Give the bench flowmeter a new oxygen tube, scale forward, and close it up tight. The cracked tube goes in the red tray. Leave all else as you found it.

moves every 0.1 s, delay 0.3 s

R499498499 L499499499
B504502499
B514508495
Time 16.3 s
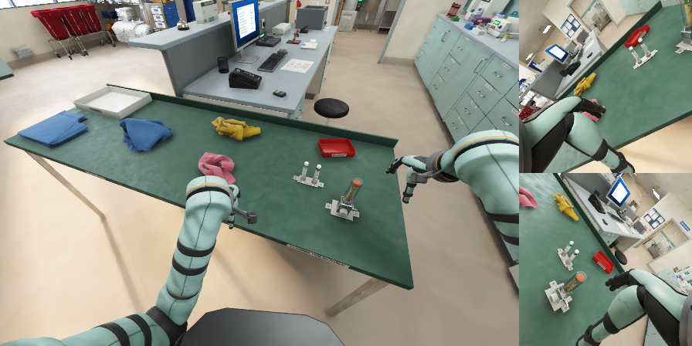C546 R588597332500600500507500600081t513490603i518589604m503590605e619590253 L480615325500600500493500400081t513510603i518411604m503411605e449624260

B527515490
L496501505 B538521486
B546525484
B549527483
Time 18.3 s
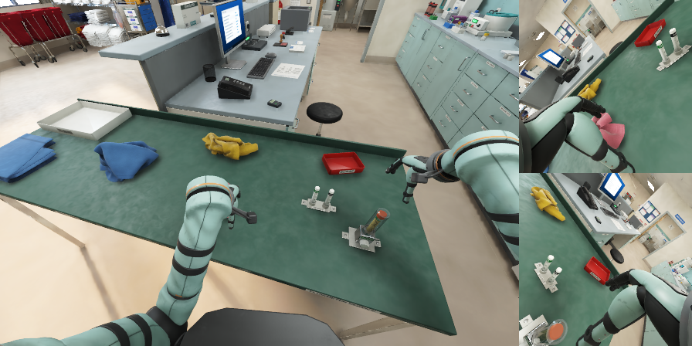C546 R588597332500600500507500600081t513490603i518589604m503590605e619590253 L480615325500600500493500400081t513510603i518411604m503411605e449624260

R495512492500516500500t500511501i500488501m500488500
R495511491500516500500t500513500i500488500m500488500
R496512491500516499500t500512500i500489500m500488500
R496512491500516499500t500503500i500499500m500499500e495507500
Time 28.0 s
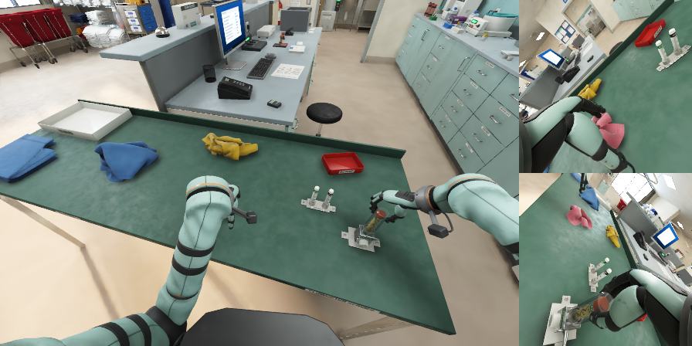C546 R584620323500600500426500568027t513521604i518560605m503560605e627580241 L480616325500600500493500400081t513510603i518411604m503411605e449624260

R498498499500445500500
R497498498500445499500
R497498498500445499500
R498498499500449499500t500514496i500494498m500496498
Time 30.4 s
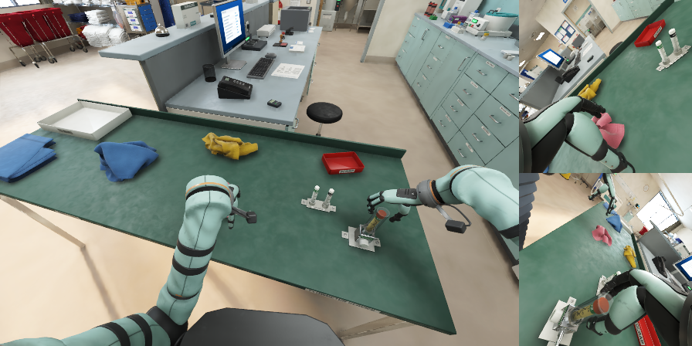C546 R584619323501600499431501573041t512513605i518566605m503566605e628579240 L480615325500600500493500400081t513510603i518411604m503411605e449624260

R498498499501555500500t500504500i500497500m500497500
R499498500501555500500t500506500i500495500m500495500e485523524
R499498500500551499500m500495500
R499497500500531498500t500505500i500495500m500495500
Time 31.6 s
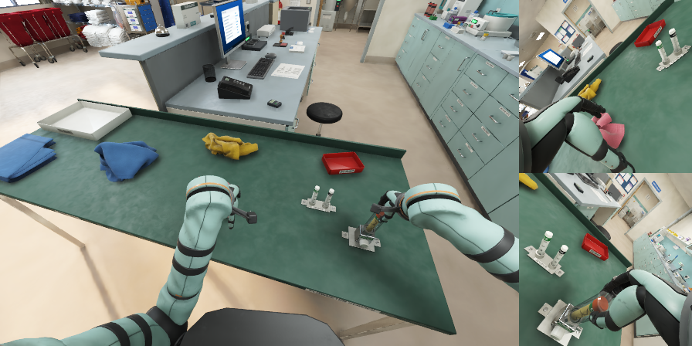C546 R584619323500600499522501598027t513521604i518561605m503560605e626584242 L480615325500600500493500400081t513510603i518411604m503411605e449624260

R499499499500445501500e503492504
R499498499500446501500
R499498499500445501500
R498499499500445501500
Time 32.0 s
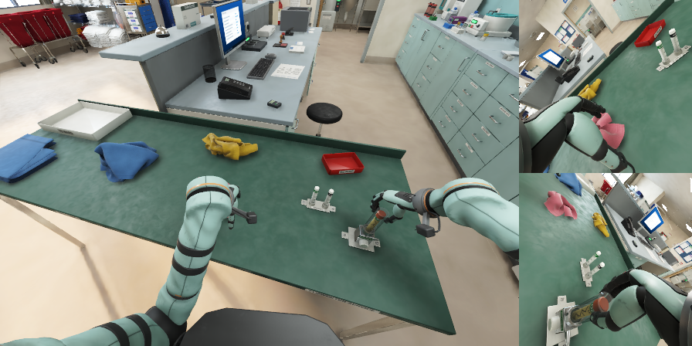C546 R584619323501600499442501582027t512521604i518560605m503560605e629577239 L480616325500600500493500400081t513510603i518411604m503411605e449624260

R498498499500445500500
R498498499500445500500
R498498499500445500500
R498498499500446500500
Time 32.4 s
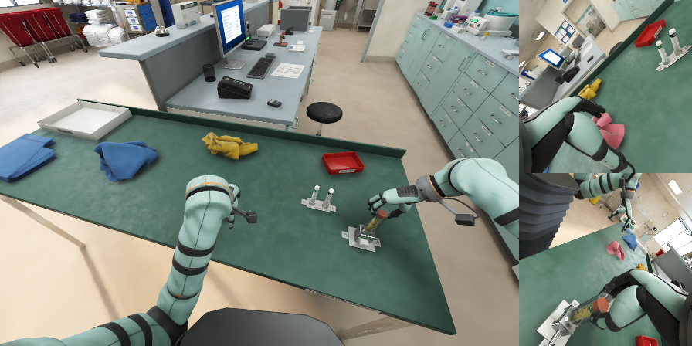C546 R584619323500600500401500511027t512520604i518559605m503560605e625578253 L480615324500600500493500400081t513510603i518411604m503411605e449624259

R498498498500449499500t502515496i500492498m500496499
R498498498500469499500t500505499i500497500m500499500
Rt499500500i500501500m500501500
Rt499499500i500502500m500502500
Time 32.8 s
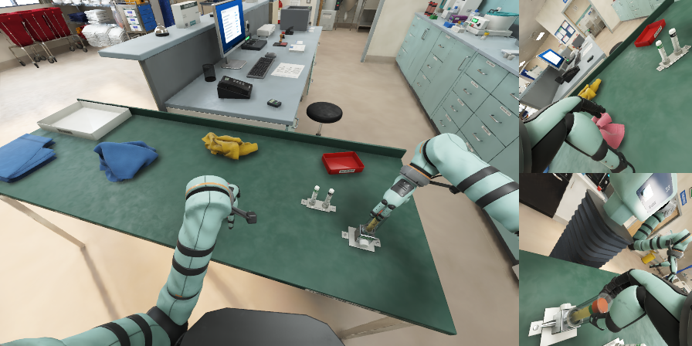C547 R584619322499600500424499435027t512519604i518559605m504559605e618574270 L480615324500600500493500400081t513510603i518411604m503411605e449624259

R499499498500504499500t499499500i500502500m500503500
R498499499500523499500t499499500i500503500m500503500e505509487
R498499499500544499500t500496500i500505500m500505500
R499499498500553500500t501496500
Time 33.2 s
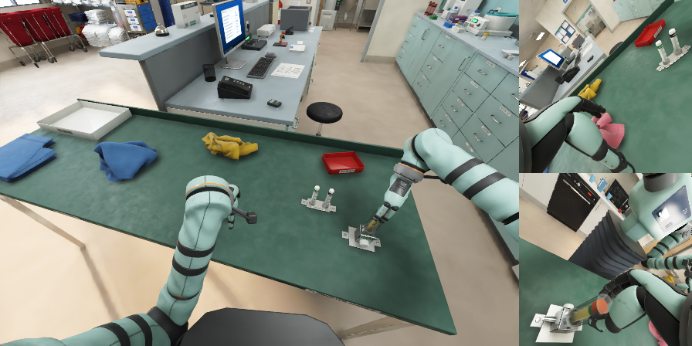C546 R584619323499600500428500431032t512516605i518560605m503561605e617574271 L480615324500600500493500400081t513510603i518411604m503411605e449624259

R500498498500555500500
R500498499500555500500t501499500
R499499500501555500500e513500459
R499499500501555500500
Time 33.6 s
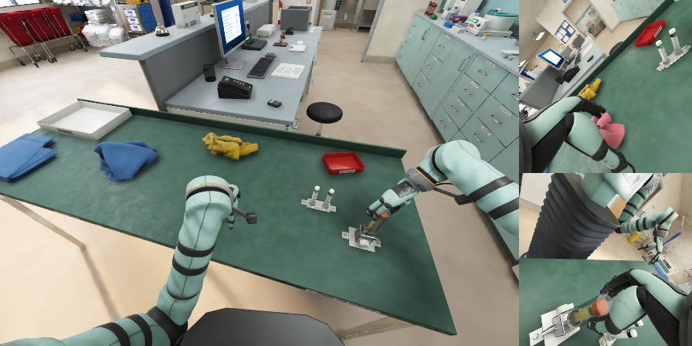C546 R584619322501600500400501498040t512513605i518565605m503565605e624578256 L480615324500600500493500400081t513510603i518411604m503411605e449624259

R499498499501554500500e509493469
R498498499501554500500
R498498499501554500500e501501490
R498498499501554500500
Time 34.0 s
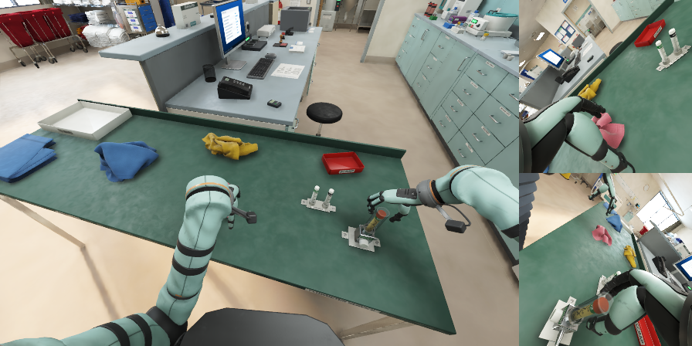C546 R584619323501600499431501572041t512512605i518565605m503566605e629576241 L480615325500600500493500400081t513510603i518411604m503411605e449624260

R498498500501555500500t500504500i500497500m500497500
R499498500501555500500t500506500i500495500m500495500
R499497500501551499500i500495500
R499497500501531498500t500505500i500499500m500495500
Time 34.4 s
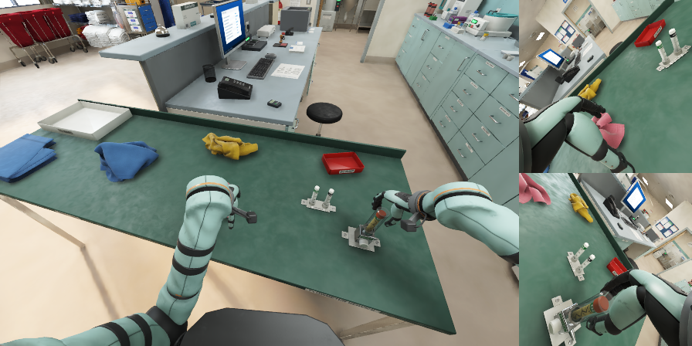C546 R584619323500600499507501600040t513513605i518565605m503565605e628579241 L480615325500600500493500400081t513510603i518411604m503411605e449624260

R498498499500510499500t500505500m500495500
R499498498t500500499m500495500
R499498498500500499500t501504499i499496499m500499499
Rt501511497i499491498m500496498
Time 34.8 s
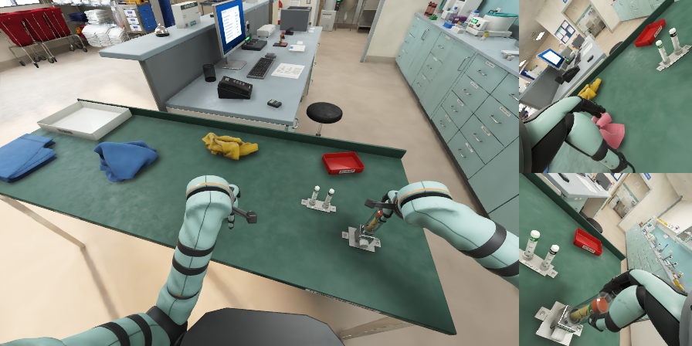C546 R584619323500600500553500585030t512518605i518562606m503560605e624585249 L480616324500600500493500400081t513510603i518411604m503411605e449624259

Rt502518495i499487497m500494497
R499498499500496500500t501516496i500489498m500494498
R499499498499477501500t501512498i500491499m500495499e508493483
R499499498499456501500
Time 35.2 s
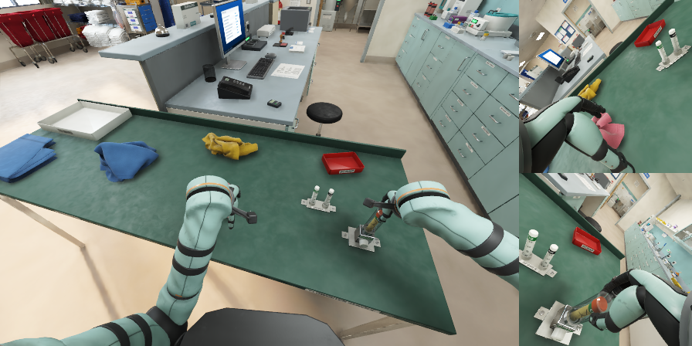C546 R584619323501600500553499585028t512520604i518561605m503560605e623585249 L480615325500600500493500400081t513510603i518411604m503411605e449624260

R499499498500447500500t501512497i500490498
R498499498500445500500t501514496i500489497m501494498
R498499499500445501500t501515496i500487497m501493498
R498499499500446501500t502516496e501494504
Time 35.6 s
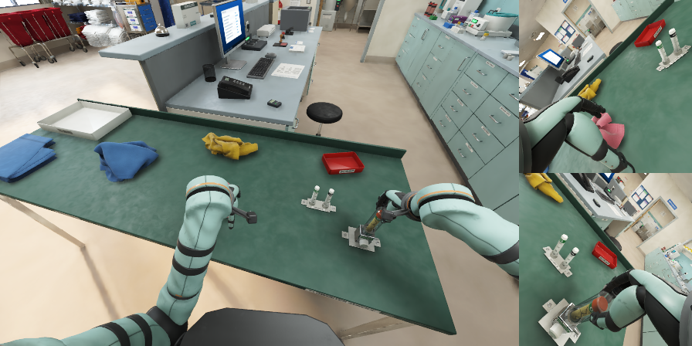C546 R584619323500600499511501599027t513521604i518561606m503560605e627581243 L480615325500600500493500400081t513510603i518411604m503411605e449624260

R498499499500446501500t503517495
R498499498500445501500i499488497
R498498498500445501500
R498499498500445501500
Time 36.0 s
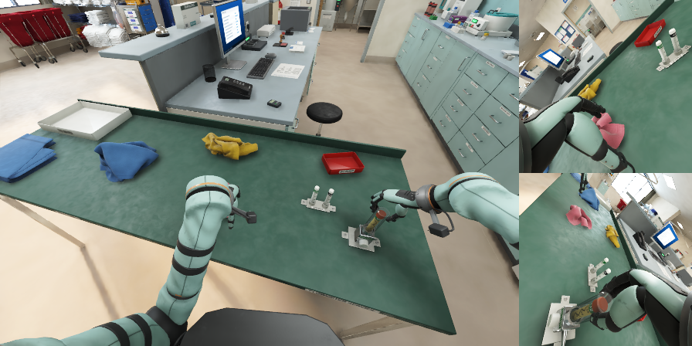C546 R584619323501600500427501568027t512520604i518560605m503559605e629574241 L480615325500600500493500400081t513510603i518411604m503411605e449624260

R497499498499445500500
R497498498499444500500
R498498497500444500500
R498498497500449499500t502514497i500492499m500496499
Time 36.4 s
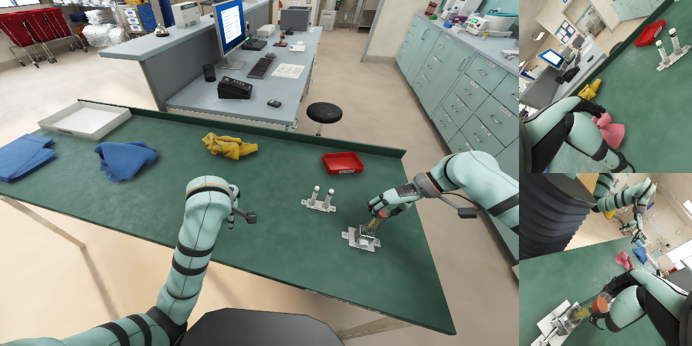C546 R584619323500600500400500491027t512520604i517560605m503559605e624576257 L480616324500600500493500400081t513510603i518411604m503411605e449624259

R498498498500468499500t500505499i500498499m500499499
Rt499500500i500501500m500501500
Rt499499500i500502500m500502500
R499499498499504499500t499499500i500502500m500503500
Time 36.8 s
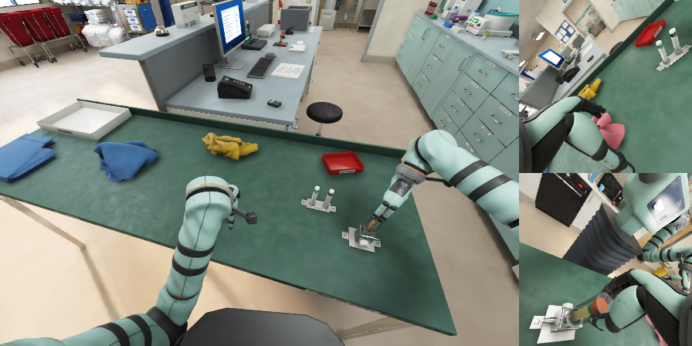C547 R584619323499600500429500430028t513519604i517559605m503558605e617573271 L480616324500600500493500400081t513510603i518411604m503411605e449624259

R499499498499523500500t500499500i500503500m500503500
R498499499500544500500t500497500i500505500m500505500e514512470
R499499499500553499500t501497499i500503500
R500498498500554500500i500502500m500503500
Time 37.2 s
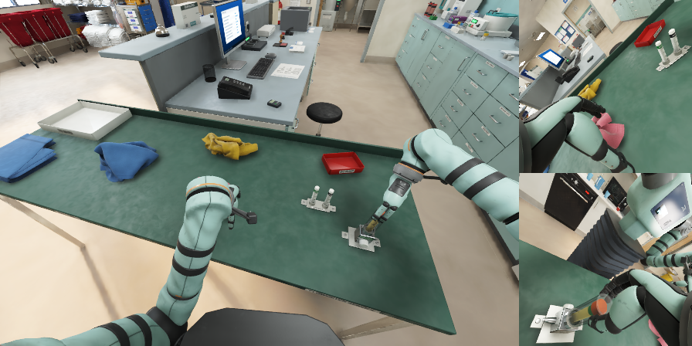C546 R584619323500600500420499441033t512515605i517562605m503561605e619574269 L480616324500600500493500400081t513510603i518411604m503411605e449624259

R500498498501555500500t501499500i500501500m500502500
R499498499501555500500
R499498500501555500500e512493463
R499498500501555500500
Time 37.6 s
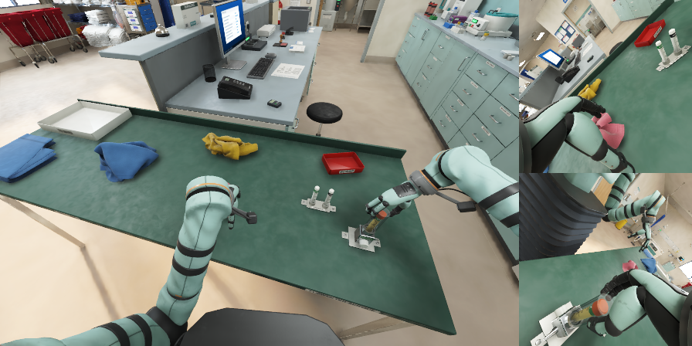C546 R584619323500600499400500508039t512513604i517565605m503565605e624576256 L480615324500600500493500400081t513510603i518411604m503411605e449624259

R498498499501554500500e506490480
R497498498500554500500
R498498499501554500500
R499498500502554500500t500503500i500498500m500498500
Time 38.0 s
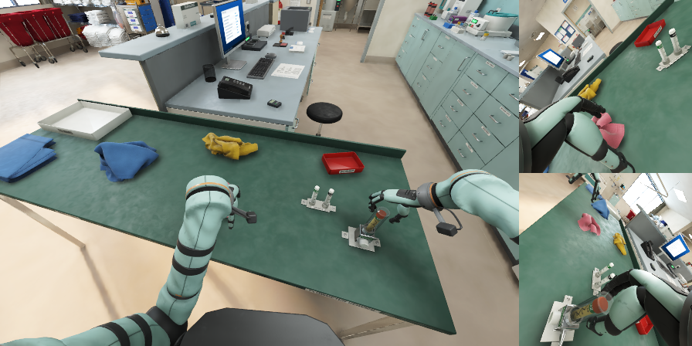C546 R584619323501600499447501585040t513513604i517565605m503566605e630572239 L480615325500600500493500400081t513510603i518411604m503411605e449624260

R499498500501555500500t500505500i500495500m500496500
R499497500501551499500t500505500m500496500e483527531
R498497500501531499500t500505500i500499500m500496500
R498498499500511499500t500504500i500502500m500496500
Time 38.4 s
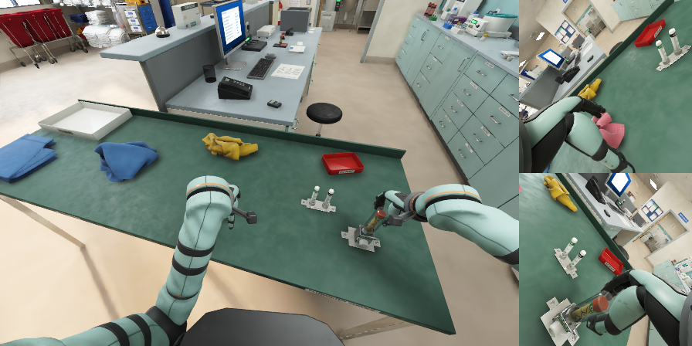C546 R584619323499600499528501596037t513515604i517564605m503564605e627578244 L480616325500600500493500400081t513510603i518411604m503411605e449624260

R500498498500502499500t500504500i500502500m500496500
R500498498500496499500t500501500i500499500m501500500
R499499498499477500500t500506499i500494500m500499500
R498499499499456500500t500510498i500492499m500498499
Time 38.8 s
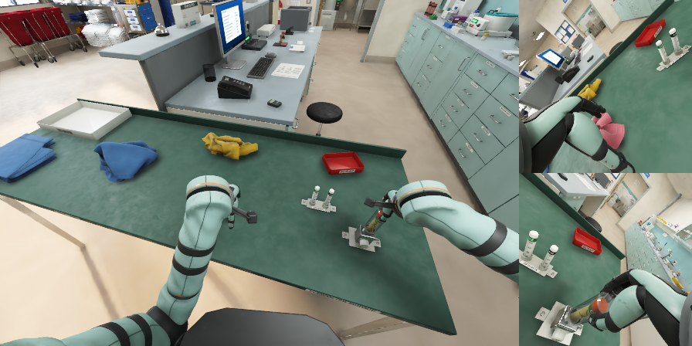C546 R584619323500600500554500584031t513519605i518564605m503560605e624583249 L480615324500600500493500400081t513510603i518411604m503411605e449624259

R498499498500447500500t500511497i500492498m500496498
R499499498500445501500t500512497i500492498m500495498
R499498499500445501500t501513496i500490498m501494498e506481493
R498498500501445501500t501514496i500489498m501493499
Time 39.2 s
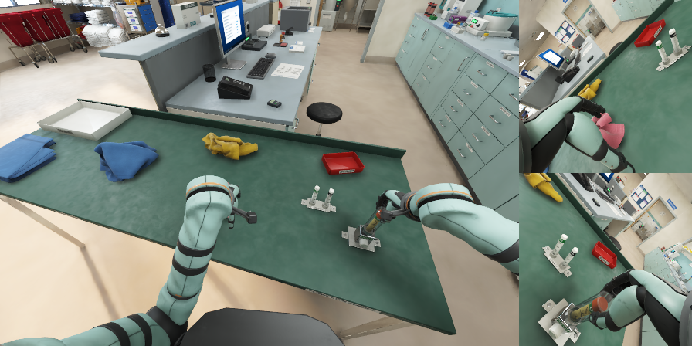C546 R584619323501600499511501599028t513521604i518562605m503561605e628578243 L480615325500600500493500400081t513510603i518411604m503411605e449624260

R498498500501445501500t501515496i499488498
R498498499500446500500i499490498e492514524
R498498499500445500500t502516495
R498498499500444501500
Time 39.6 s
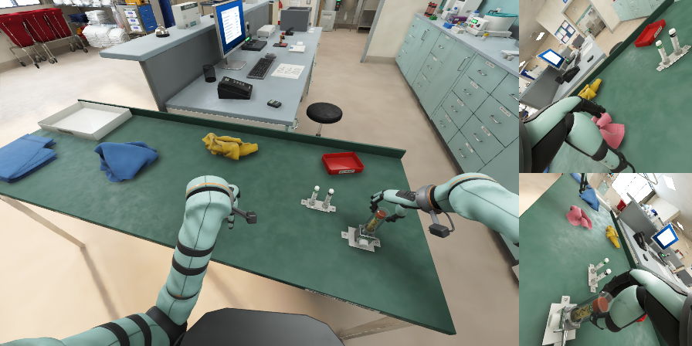C546 R584619323500600500426500568027t512521604i518560605m503560605e630571242 L480616325500600500493500400081t513510603i518411604m503411605e449624260

R498498498500445500500
R497498498500446499500
R497498498500445499500
R498497498500449499500t501514497i500494499m500496499
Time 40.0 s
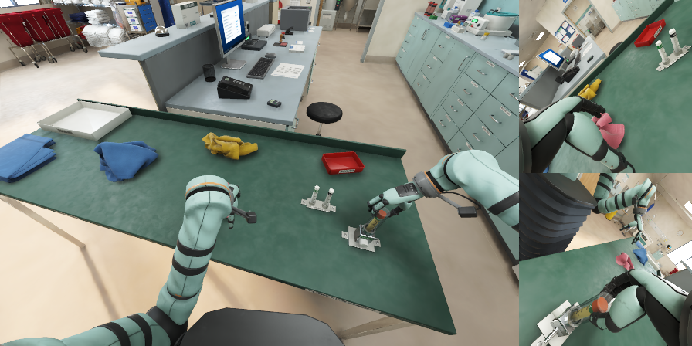C546 R584619323499600500400499490027t513520604i517560605m503560605e624575257 L480615324500600500493500400081t513510603i518411604m503411605e449624259

R498497498500469499500t500505499i500499500m500499500
Rt499500500i500501500m500501500
R499498497500498499500t499500500i500502500m500502500
Rt499500500i500503500m500503500
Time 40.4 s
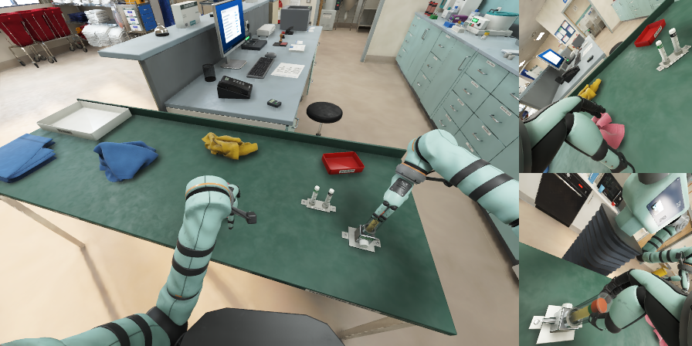C547 R584618322499600500428499430028t514519604i517560605m503559605e617572271 L480615324500600500493500400081t513510603i518411604m503411605e449624259

Rt499499500i500503500m500504500
Rt500498499i500504500m500505500
Ri500502500
Rt500498499m500502500
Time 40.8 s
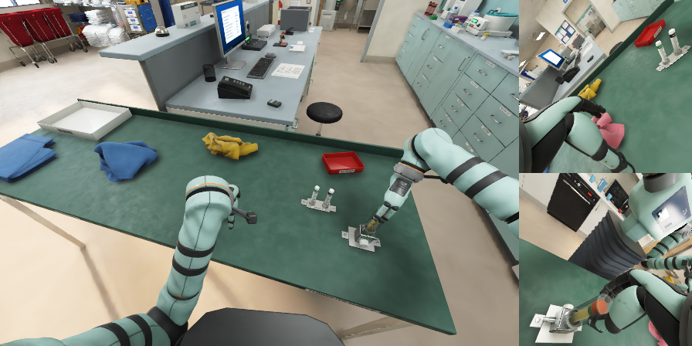C546 R584618323499600500430500429034t513516605i517562605m503562605e617572272 L480615324500600500493500400081t513510603i518411604m503411605e449624259

R499498499500504499500t500499500
R499498499500523499500i500501500
R499499499500544500500
R500499498500553500500t500499501
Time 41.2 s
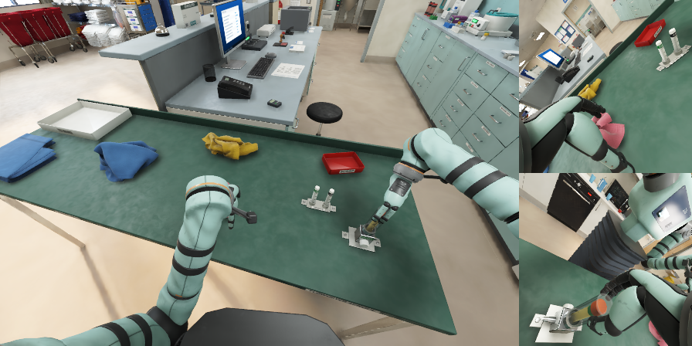C546 R584618323500600500428500431038t513514604i517564605m503565605e618572271 L480615324500600500493500400081t513510603i518411604m503411605e449624259

R500498498500554500500e517505458
R499498499501555500500
R499498500501555500500
R499499500501555500500
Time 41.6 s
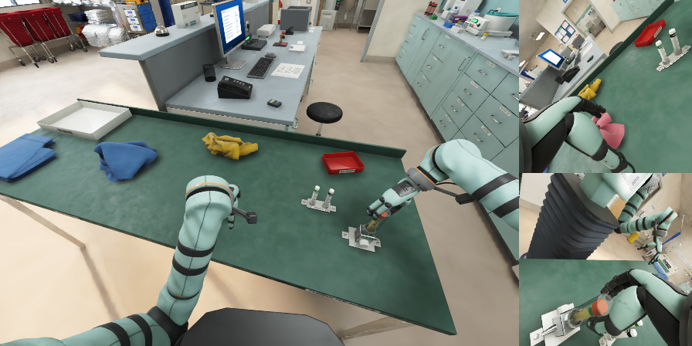C546 R584619322500600499400500497040t513513604i517565605m503565605e625575256 L480615324500600500493500400081t513510603i518411604m503411605e449624259

R499498499501554500500e510485472
R498498498501554500500
R498499499501554500500
R498498499501554500500
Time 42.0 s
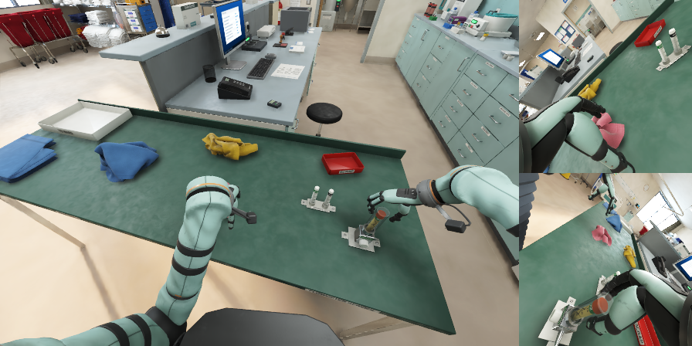C546 R584619323501600499424501565040t513513605i517565605m503565605e629572244 L480616325500600500493500400081t513510603i518411604m503411605e449624260

R499498500501555500500t500503500i500498500m500497500
R499497501501555500500t500506500i500496500m500495500
R499497500501551499500
R499497500501531499500t500505500i500496500m500495500
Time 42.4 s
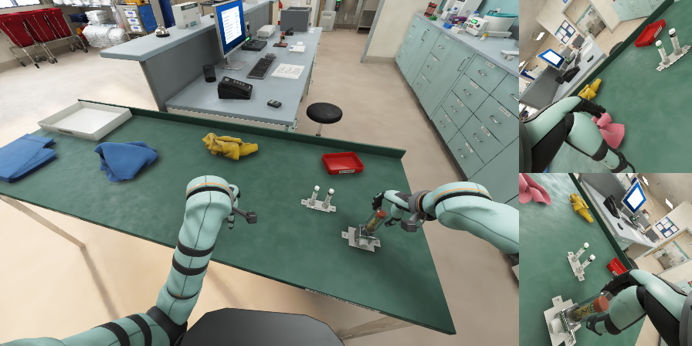C546 R584619323500600499507501600039t513513605i517565605m503565605e630573242 L480616325500600500493500400081t513510603i518411604m503411605e449624260

R499498499500510499500t500505500i500501500m500501500e494509508
Rt500502500
R499499498500497499500t501507498i500496499m500498499
R499499499500477500500t501513496i500490498m500494498
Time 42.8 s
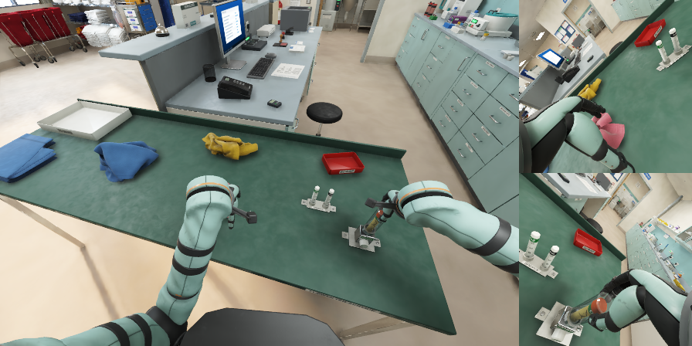C546 R584618323500600500553500585030t513518605i518562605m503560605e625580250 L480616324500600500493500400081t513510603i518411604m503411605e449624259

R499499499499456500500t501518494i500486497m500492498
R499499498499447500500t501517495
R498499498500445500500
R498499499500445501500
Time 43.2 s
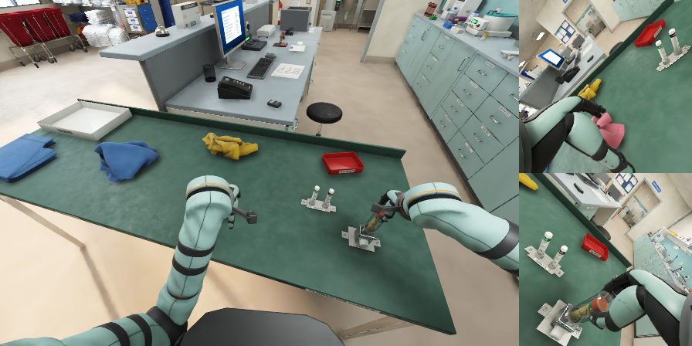C546 R584619323500600499522501598027t513521604i518562605m503560605e629575244 L480615325500600500493500400081t513510603i518411604m503411605e449624260

R499498499500445501500e501493503
R499498499500445501500
R498498499500445501500
R498498499500445501500
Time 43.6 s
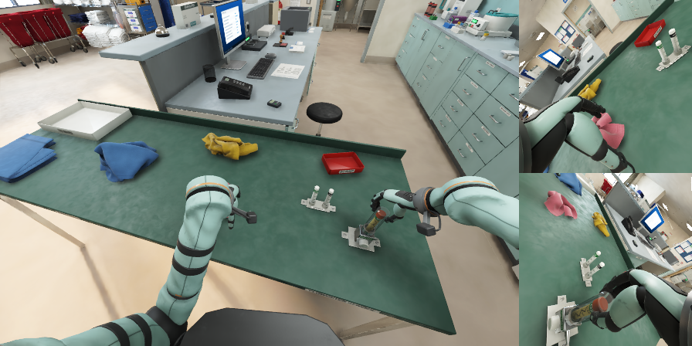C546 R584619323501600499442501582026t513522604i518561605m502560605e631567240 L480615325500600500493500400081t513510603i518411604m503411605e449624260

R498498499500445501500
R497498499500445500500
R497498498500445499500
R497498498500445499500
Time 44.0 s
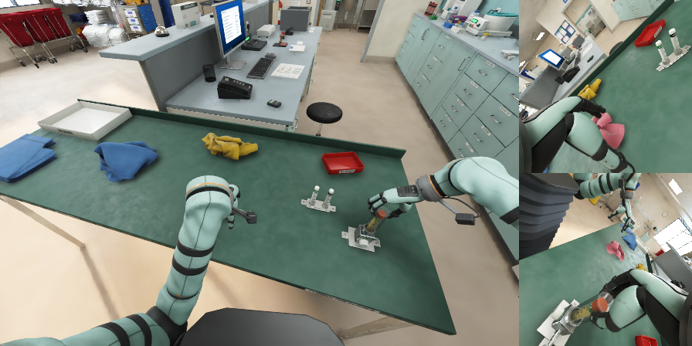C546 R584619323499600500401499512026t513521604i518560605m502559605e626573253 L480615325500600500493500400081t513510603i518411604m503411605e449624259

R498498498500449499500t501514497i499493499m501497500
R498498498500469499500t500505499i500498500m500499500
Rt499500500i500501500m500501500
Rt499500500i500501500m500502500
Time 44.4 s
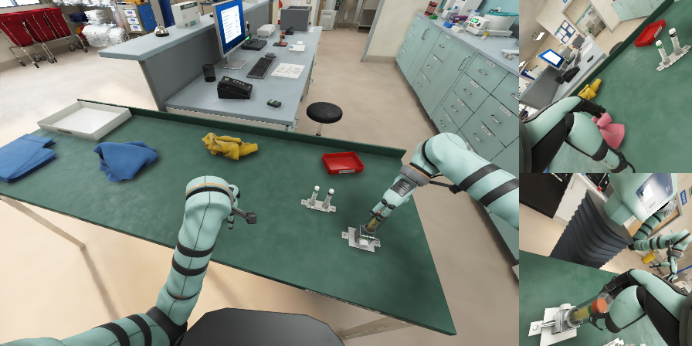C547 R584618322499600500423499436027t513519604i518559605m503558605e618572270 L480615324500600500493500400081t513510603i518411604m503411605e449624259

R499498498500504499500t499500500i500503500m500503500
R499499499500523499500t499500500i500503500m500504500
R499499499500544499500t500498500i500504500m500505500
R500499498500553499500t500498499i500502500
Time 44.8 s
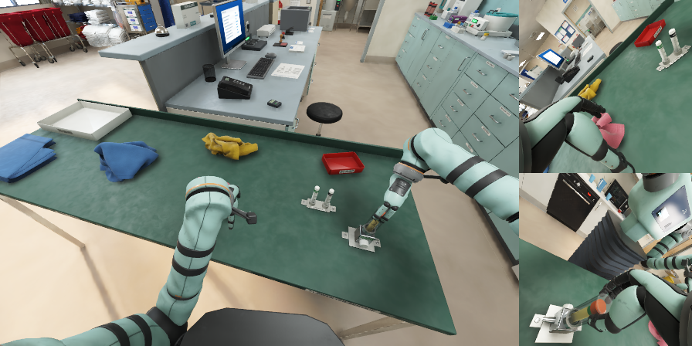C546 R584618323499600500428500431032t513516605i518561605m503560605e618571272 L480615324500600500493500400081t513510603i518411604m503411605e449624259

R500498498500555500500e518504458
R500498499501555500500
R499499499501555500500t500499500i500501500m500501500
R499499499500555500500
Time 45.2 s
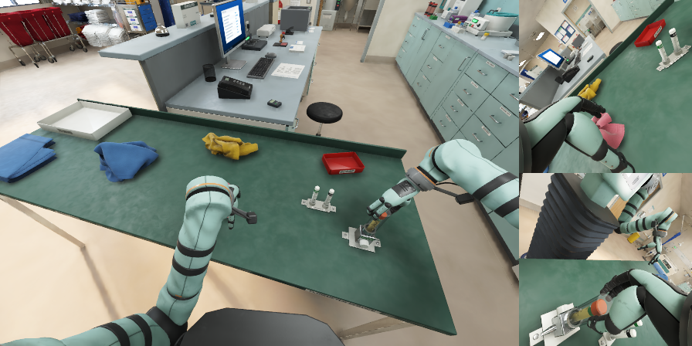C546 R584619322500600500401500487037t512514604i518564605m503564605e623573261 L480615324500600500493500400081t513510603i518411604m503411605e449624259

R499498500500554500500m501501500
R499498500501554500500i500501500e506486482
R498498499501554500500
R498498499501555500500
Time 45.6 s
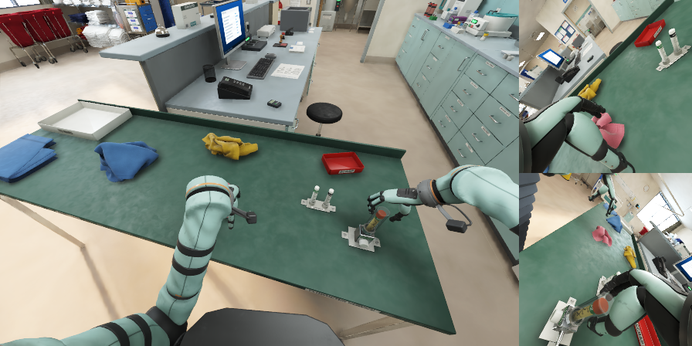C546 R584619323501600499431501572039t512513604i518565605m503565605e631567242 L480616325500600500493500400081t513510603i518411604m503411605e449624260

R498497499501555499500t501503500i499498500m500498500
R499497500501555499500t500505500i499495500m500495500
R499497501502551499500
R499497501502532498500t500504500i500501500m500496500
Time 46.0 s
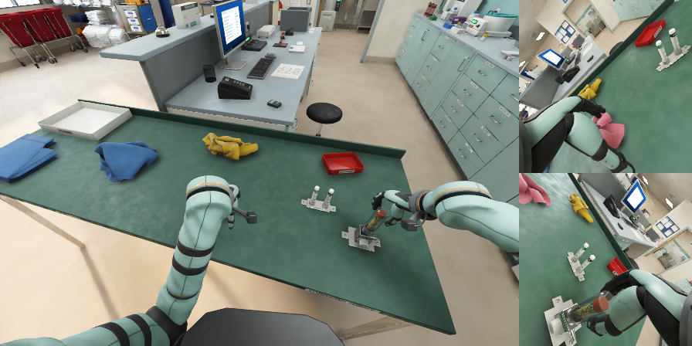C546 R584619323499600498497502600040t512513604i518565605m504566605e631568241 L480616325500600500493500400081t513510603i518411604m503411605e449624260

R499497499t500503500m500495500
Rt500503500m500501500
Rt501505499i500495499m500499499
R499498499t501511498i500489499m500496499
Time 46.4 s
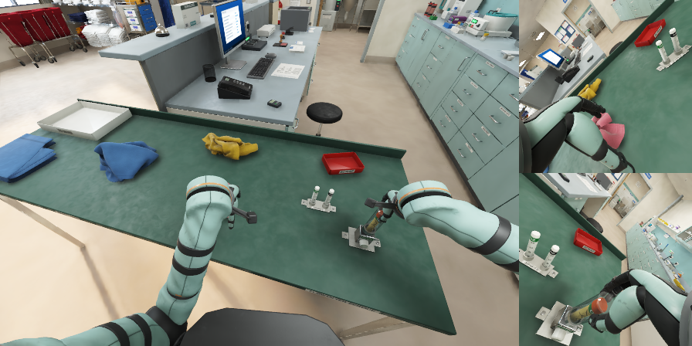C546 R584619323500600500553500585032t512518604i518564605m504561605e626577250 L480616324500600500493500400081t513510603i518411604m503411605e449624259

Rt500507499i500492499
R499498499500488500500m500496499
R499499499499466500500t500509498i500494499m500496499
R498499498499450500500t501510498i500493499
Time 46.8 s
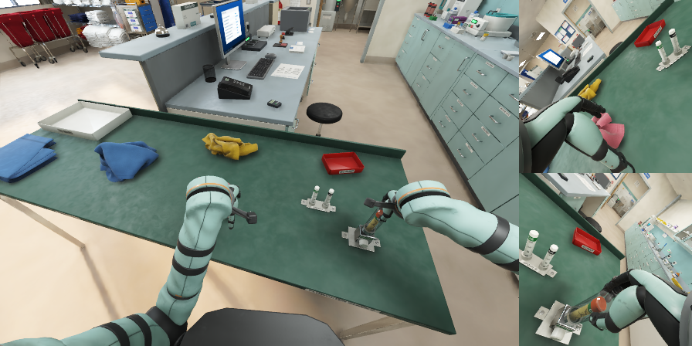C546 R584619323500600500553500585029t513520604i518561605m504560605e626577251 L480616325500600500493500400081t513510603i518411604m503411605e449624260

R498499498500445501500t501512497i500492499m500496499
R498499498500445501500t501513496i499490498m500495498e507479486
R499499498500446501500t501515496i499489498m501493498
R499499499500446501500t501514496
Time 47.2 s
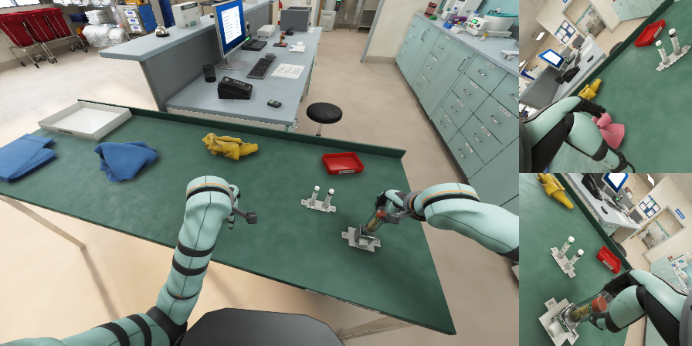C546 R584619323501600499490501599028t513521604i518561605m503561605e631567241 L480616325500600500493500400081t513510603i518411604m503411605e449624260

R498498500500445501500m501493498
R498498499500445501500
R498498499500445501500
R498498499500445500500
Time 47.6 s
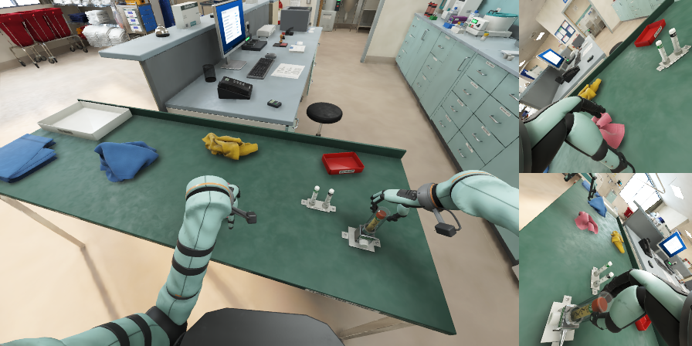C546 R585618323501600500420501560027t513520604i517561605m504560605e631566244 L480616325500600500493500400081t513510603i518411604m503411605e449624260

R498498498500445500500
R498498498500445500500
R498498499500445499500
R499497500500457499500
